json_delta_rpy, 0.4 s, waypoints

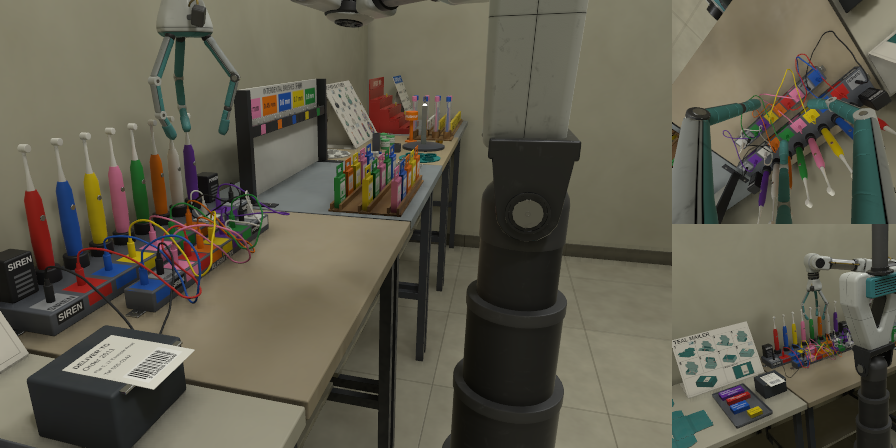R 524 -125 276, 1 0 -100, 96 28 1, 81, tips 0 -47 199, 40 23 200, -40 23 199. Base. Camera 45 644 391, 28 -91 -31, -96 -29 -1

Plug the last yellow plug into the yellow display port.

{"arm": {"position": {"x": -23.9, "y": -1.8, "z": 12.2}, "rotation": {"roll": 0.0, "pitch": 0.7, "yaw": 2.7}, "thumb": {"thumb_x": 0.0, "thumb_y": 0.2, "thumb_z": 0.0}, "index": {"index_x": 0.4, "index_y": 0.2, "index_z": 0.0}, "middle": {"middle_x": 0.1, "middle_y": 0.5, "middle_z": 0.1}}, "base": {"forward": -0.1, "left": 0.0, "turn_left": 0.0}}
